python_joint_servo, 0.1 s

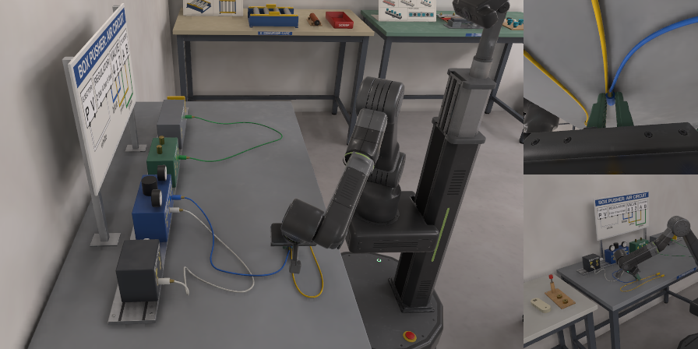R joints -60 46 67 -17 98 153, 411 353 18, 0 -59 -81, 100 -1 0, 13. Torso joints 278. Base. Camera 559 1241 791, -7 -84 -53, -100 6 3
arm.servo_j([-1.045, 0.806, 1.176, -0.297, 1.712, 2.671])
arm.gripper.move(0.013)
torso.move(0.278)
base.move(0.000, 0.000, 0.000)

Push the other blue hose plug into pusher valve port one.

arm.servo_j([-1.045, 0.804, 1.177, -0.296, 1.714, 2.671])
arm.gripper.move(0.000)
